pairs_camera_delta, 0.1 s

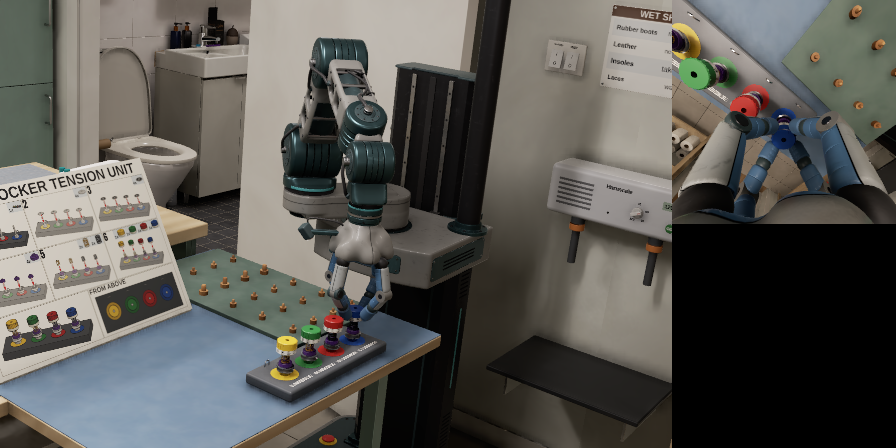R 34 145 1641, -9 95 31, 66 -18 73, 27, tips 0 -23 157, 23 0 157, 0 23 157, -23 0 157. Base. Camera 722, 9 -95 -31

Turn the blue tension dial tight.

position x=+0 y=+0 z=+0 rotation rx=-2.4 ry=+27.0 rz=+8.7 grip=-15 thumb thumb_x=+0 thumb_y=+6 thumb_z=-3 index index_x=-9 index_y=+0 index_z=-4 middle middle_x=+0 middle_y=-9 middle_z=-4 ring ring_x=+8 ring_y=+0 ring_z=-3 | base forward=+0 left=+0 turn_left=+0.0
